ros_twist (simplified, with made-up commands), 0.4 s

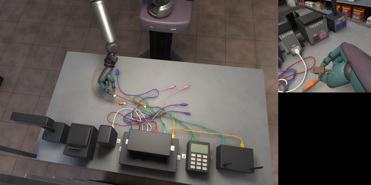R 514 -206 894, 56 44 -70, 62 -78 1, 4, tips 13 33 124, 17 59 126, 6 45 62, -10 43 56, -22 42 51. Base. Camera 942 98 1950, -38 -13 -91, -17 98 -7

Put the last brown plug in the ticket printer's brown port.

twist: {linear: {x: 0.022, y: -0.062, z: 0.012}, angular: {x: 0.02, y: 0.02, z: -0.96}}
gripper: {position: 0.000}
thumb: {thumb_x: 0.003, thumb_y: 0.030, thumb_z: -0.018}
index: {index_x: 0.005, index_y: -0.028, index_z: -0.019}
middle: {middle_x: 0.000, middle_y: 0.000, middle_z: 0.000}
ring: {ring_x: 0.000, ring_y: 0.000, ring_z: 0.000}
little: {little_x: 0.000, little_y: 0.000, little_z: 0.000}
cmd_vel: {linear: {x: 0.000, y: 0.000}, angular: {z: 0.000}}
